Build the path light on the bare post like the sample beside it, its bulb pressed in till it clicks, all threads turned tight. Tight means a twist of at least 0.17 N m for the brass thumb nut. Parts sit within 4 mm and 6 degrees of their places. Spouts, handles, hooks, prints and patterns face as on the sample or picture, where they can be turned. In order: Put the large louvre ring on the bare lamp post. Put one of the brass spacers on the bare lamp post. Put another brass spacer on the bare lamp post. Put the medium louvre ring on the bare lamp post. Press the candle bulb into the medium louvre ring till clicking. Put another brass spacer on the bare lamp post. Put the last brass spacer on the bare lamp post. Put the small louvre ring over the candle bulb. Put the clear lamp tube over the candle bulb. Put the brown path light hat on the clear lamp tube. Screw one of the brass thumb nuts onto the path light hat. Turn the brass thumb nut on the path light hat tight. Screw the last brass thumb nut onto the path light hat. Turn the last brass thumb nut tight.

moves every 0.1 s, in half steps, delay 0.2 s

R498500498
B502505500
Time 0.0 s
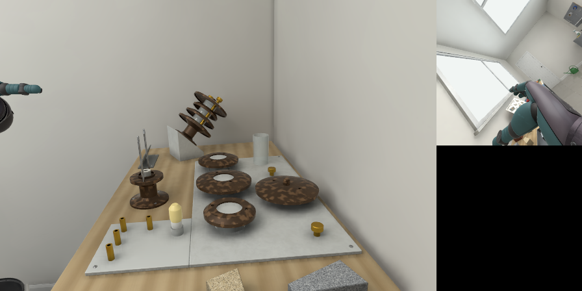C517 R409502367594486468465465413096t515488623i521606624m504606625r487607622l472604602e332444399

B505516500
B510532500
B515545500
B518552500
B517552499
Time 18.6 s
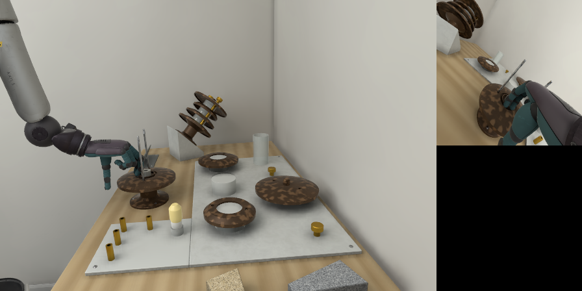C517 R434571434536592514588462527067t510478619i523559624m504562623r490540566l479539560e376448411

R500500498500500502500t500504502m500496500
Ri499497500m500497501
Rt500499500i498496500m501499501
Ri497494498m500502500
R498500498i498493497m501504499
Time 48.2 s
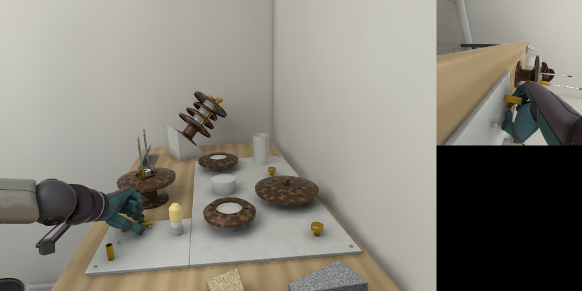C517 R451590399574564520473500596002t517534605i518559606m506544566r490540559l479540554e373517299

R498470498i501496500l500501499
R498462498i500497499r499502500l500501500
R498460498t500501500i500498499m500500502r499501501l500500501
R496460500
R498456500m500499502r500499502l501499502
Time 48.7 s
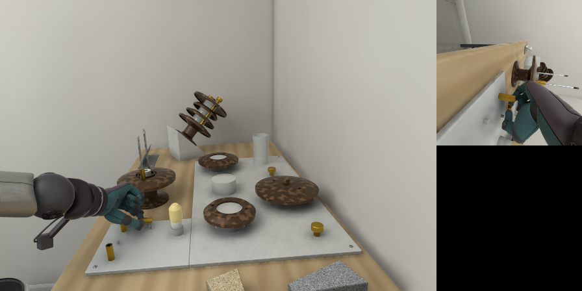C517 R450585398574564520473500596001t517534605i518558608m506545565r490542558l478541552e373512298

R498450500m500499502
R498440500
R498434500
R498432500
R498430500
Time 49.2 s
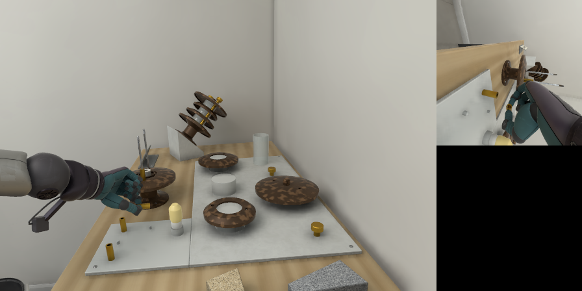C517 R450575398574564520473500596001t517534606i518558607m506543568r490541560l479540554e371502298

R498430500
R498428502500500502500
R499420506499500506500
R498422516494502515500
R495430529489502525500
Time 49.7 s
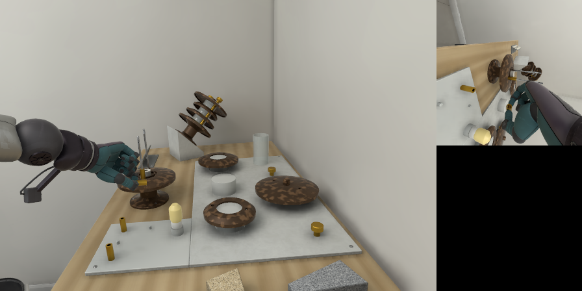C517 R450560398573565520473500596001t517534606i518558607m506543568r490541560l479540555e369492299

R494444541484504536500
R495450545482504542500
R495454547483504544500
R495456545482504542500
R495456545482504542500
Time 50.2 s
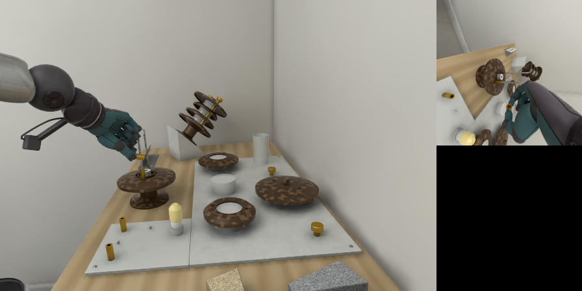C517 R449547405557581512475503597001t517534606i518558607m506543568r490541560l479540555e375470313

R495458545482504542500
R495460547483504544500
R495462549483504544500
R495466549481504544500
R493470549480504542500
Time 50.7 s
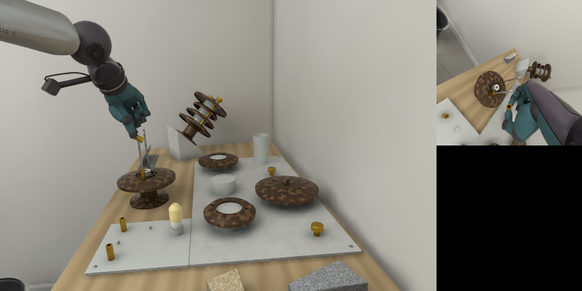C517 R447539414528596499476508597001t517534606i518558607m506543568r490541560l479540555e385462329

R493474549480504542500
R493476551482506542500
R493482551483506544500
R494486553483504544500
R492492555481504544500
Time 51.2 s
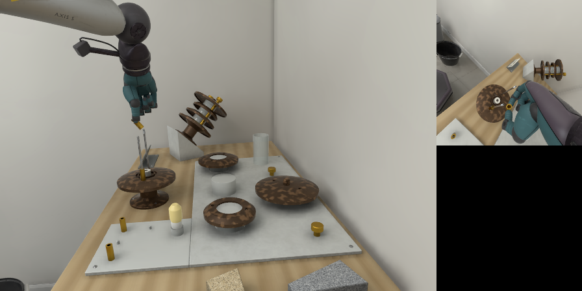C517 R445533424496599485476514596001t517534606i518558607m506543568r490541560l479540555e397463348

R492496557480504542500
R490500557480504542500
R490502555482504542500
R490506553482504542500
R491510549484504538500
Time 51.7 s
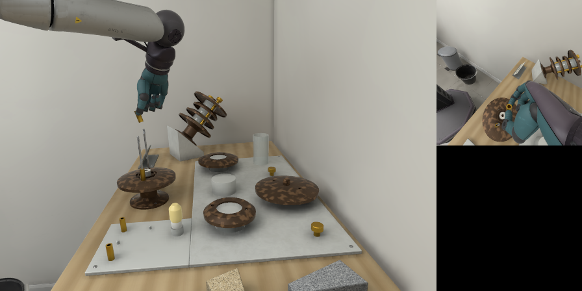C517 R443532436464589472473519595001t517534606i518558607m506543568r490541560l479540555e408473368

R492520539487502530500
R494528523494502517500
R495528509
R496518500500500502500
R498506498
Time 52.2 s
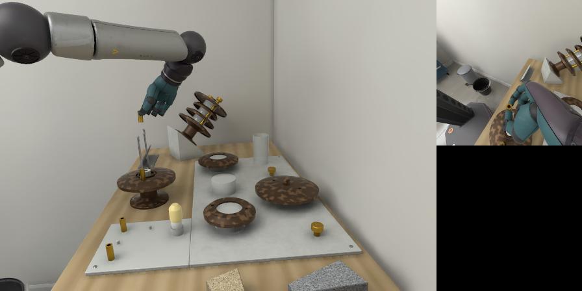C517 R441535445444575466471521593001t517534606i518558607m506543568r490541560l479540555e413485382

hold
R498498498
hold
hold
hold
hold
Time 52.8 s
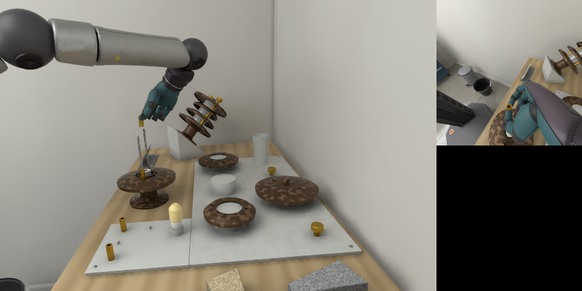C517 R441537445444575466470521593001t517534606i518558607m506543568r490541560l479540555e413485382

hold
hold
hold
hold
R496498496
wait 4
R498498500504502498500
R500500500508502497500
R500502500513504495500
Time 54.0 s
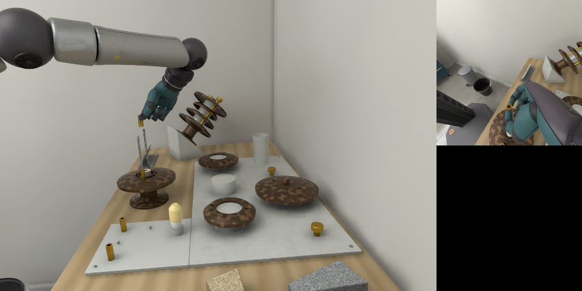C517 R441537445444575466471520593001t517534606i518558607m506543568r490541560l479540555e413485381

R500502500515504494500
R502502500515504494500
R500502502512502497500
R500508500
R498512500
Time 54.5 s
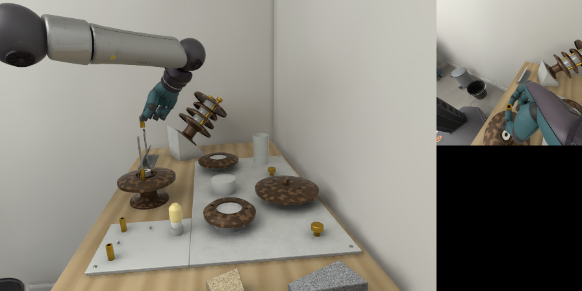C517 R442538445446580475474512596001t517534606i518558607m506543568r490541560l479540555e413484376

R498514498502500500500
R498512498
R496510498
hold
Ri500497499
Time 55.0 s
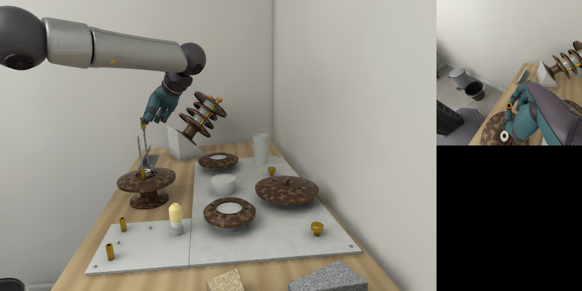C517 R442540446446581476474510596001t517534606i518558607m506543568r490541560l479540555e413486376

Ri501497499m500501499r500500499
R498500498t500502500i501496499r500501499l500500499
R498504498i501496498m500501498r500501498l500501499
R498516498t500503499l500501498
R498534498m500500498
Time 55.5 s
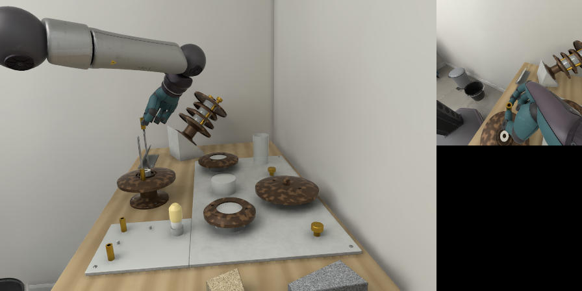C517 R442541446446581476474510596002t518534606i519557607m506544567r490542559l478540554e413486376

R498554498501500494500r500500499
R496570498503500490500
R496580496504500485500t500502499
R496582496504498485500t500501500i500498499m500500501l500500501e506526483
R498584498503498488500m500500502r500500501e509536491
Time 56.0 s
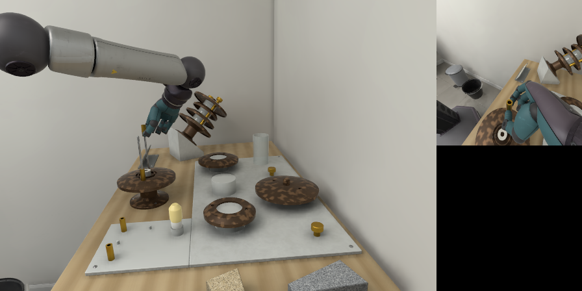C517 R442552446450583477474510596002t517534606i519557607m506544565r490542558l478541552e414489374

R498580498i500497499r500500502l501499502
R498566498m500500502
R496548498
R498526498
hold
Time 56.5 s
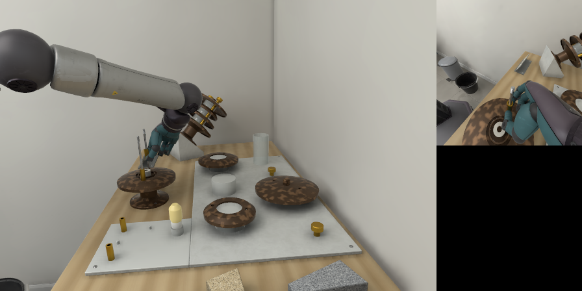C517 R442568446454586478474511596002t517534607i518558607m506544567r490542560l479540554e416496373

R498500498
hold
hold
Ri500499499
Rt501500500i500499500
Rt500498500i500502500
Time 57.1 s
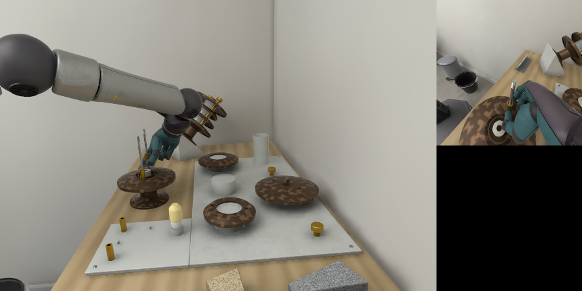C517 R442570446454586478474511596002t517534607i518558607m506544567r490542560l479540554e416496373

Rt500495501i500504500
Rt499492501i499508500m500500502r500499502l500500501
Rt500495500i499507500m500499504r500500502l500500502
Rt500498499m500499505r500500502
Rt500501499m500500504r500500502l500500502
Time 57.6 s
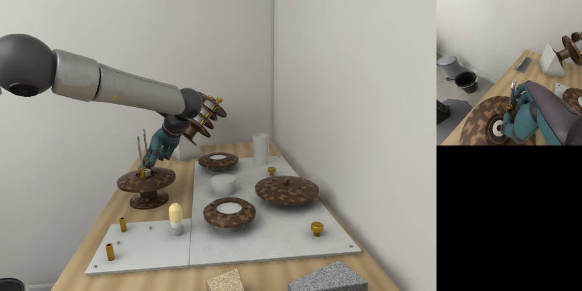C517 R442570446454586478474511596013t517526607i518565607m506544569r490541561l479540555e416496373

Rm500500503r500500502
Rr500500502l500500502
Rr500500502
hold
Rr500499501l500499501
Rr500499501
R498492498
R498480498l501500501
R498460498
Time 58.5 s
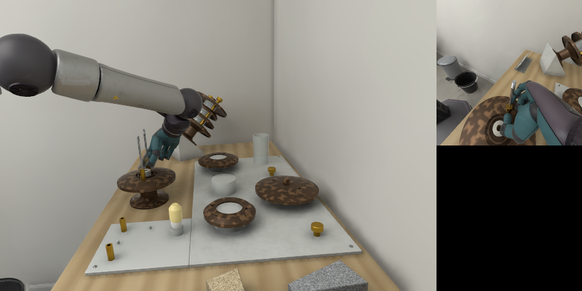C517 R442570446454586478474511596012t517527606i517567607m506543574r490541566l478539559e416496373

R496440498
R496426498
R498416498
R498412498
R498410498
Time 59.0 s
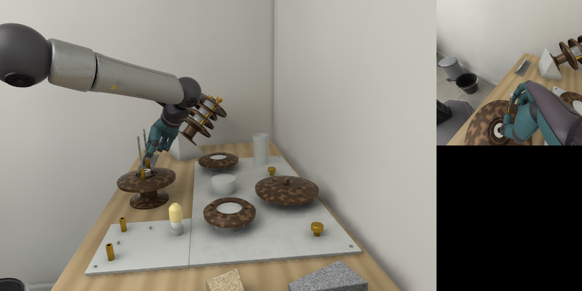C517 R442560446455586478474511596012t517527606i517567607m506543574r490540566l479539560e414489372

R498414498
R498418498
R496428500
R496444500
R496464498
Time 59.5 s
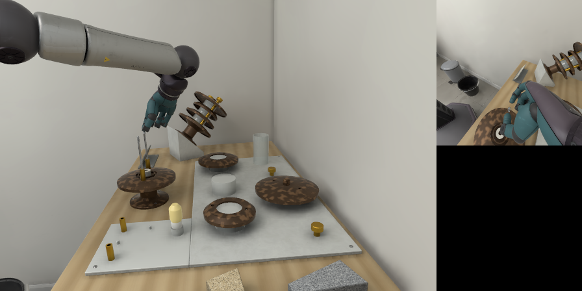C517 R442541446455586478474511596012t517527606i517567607m506543574r490540566l479539560e411481372

R498480498
hold
hold
hold
hold
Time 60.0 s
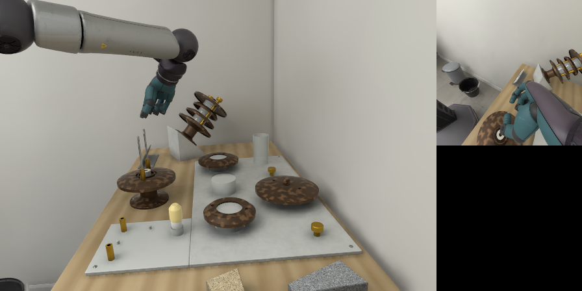C517 R442535446454586478474511596012t517527606i517567607m506543574r490540566l479539560e411479373

Rt501497504i499504506m500500504
Rt501487514i500516516m499505523
Rt501474518i502529517m498522542
Rt499468512i504531509m498555544
Rt499474503i506522501m499552528
Rt497486498i505510498m503540508
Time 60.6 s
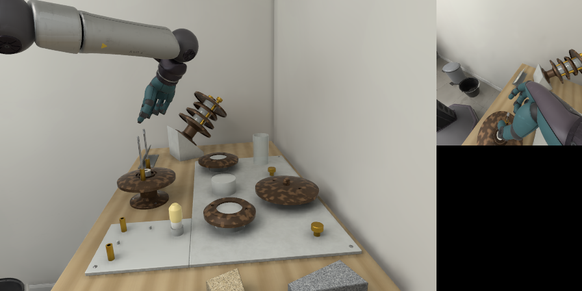C517 R442535446454586478474511596062t518503625i519596626m504565617r490540566l479539560e411479373

Rt498494499m502518500
hold
hold
hold
hold
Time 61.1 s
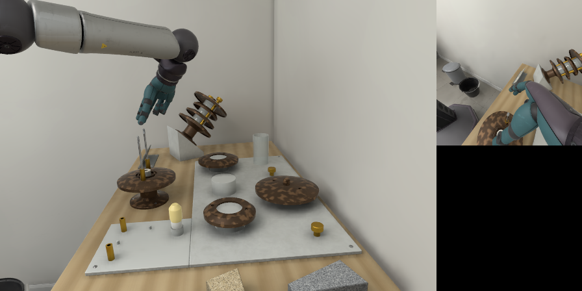C517 R442535446454586478474511596096t515488623i523606624m506607626r490540566l479539560e411479373

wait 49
R502498502502506500500t500515502i500484502m500489500
R507498505504512498500t500516502i500483502m500488500
R515498512506520495500t500514501i500485501m500489500
R520498518507528493500t500508500i500489500m500489500e500500480
R527498525509536491500t500508499i500490500m500488500
R531498529509542491500t500509500i500490500m500488500
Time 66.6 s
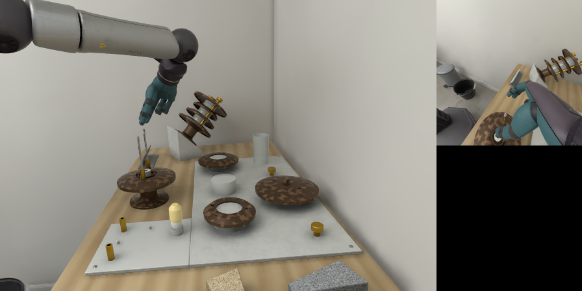C517 R445535448454588485484509598069t515505625i523587626m506593626r490540566l479539560e410479371

R531498529509544489500t500509500i500496500m500489500
R531502529509544489500t500503500i500497500m500495500
R529506529509544487500t500502500m500496500
R529510529509546487500t500500499
R529512529508546485500t500507499i500495499m500495499r500500499l500500499
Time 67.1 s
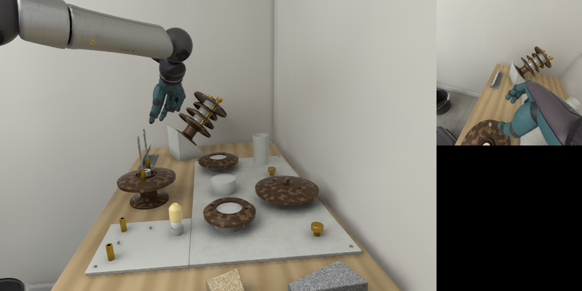C517 R452536455459591504516502599048t516514625i523578626m506578626r490540566l479539560e409475365

R529514527508546485500t500503499i500498499m500498499r499500500
R527518527506544485500t499501500i500501500m500501500r500500501
R525520527504544485500r500500501
R525522527502544484500
R523522528502544484500t500499500l500500501
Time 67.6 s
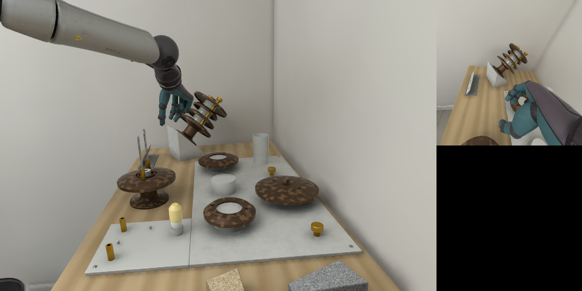C517 R459540462473594520547495588044t515518624i523577625m506577625r490540566l479539559e405470363

R523524528502544484500
R523526528502544484500
R523528530500544484500
R523528530498544484500
R523528530498546484500
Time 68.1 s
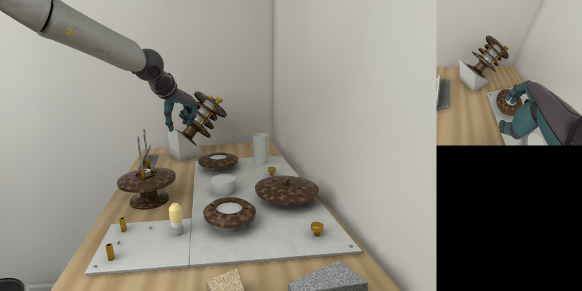C517 R466546469491596527572487568045t515517624i523577625m506577625r490540566l478539560e400461374

R523528530496546484500
R523526530496546484500
R525526529494544485500
R525524529494544485500
R526524531492546485500
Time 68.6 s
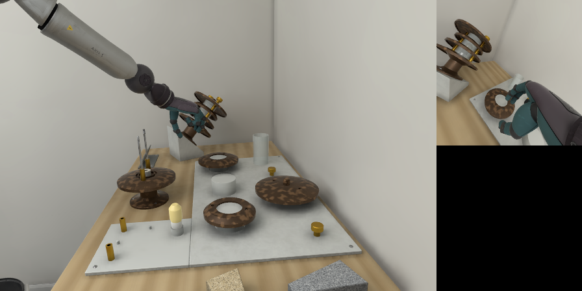C517 R472553475510596525589480541045t515517624i523577626m506577625r490540566l478539560e387455407

R526524533490546485500
R526522535490546485500
R524524536490544485500
R524526538488544485500
R522528538489544487500
